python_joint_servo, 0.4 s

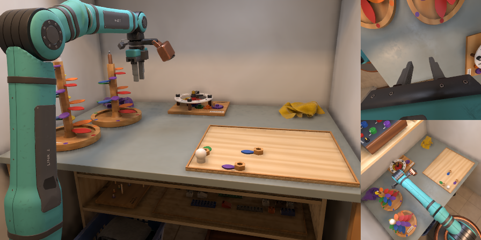R joints 6 7 85 0 87 92, 728 -64 242, 0 1 -100, 99 -13 0, 42. Base. Camera -456 -512 456, 93 22 -31, 21 -98 -4
arm.servo_j([0.098, 0.121, 1.489, 0.007, 1.525, 1.598])
arm.gripper.move(0.042)
base.move(0.000, 0.000, 0.000)

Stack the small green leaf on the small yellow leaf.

arm.servo_j([0.273, 0.027, 1.686, 0.003, 1.424, 1.027])
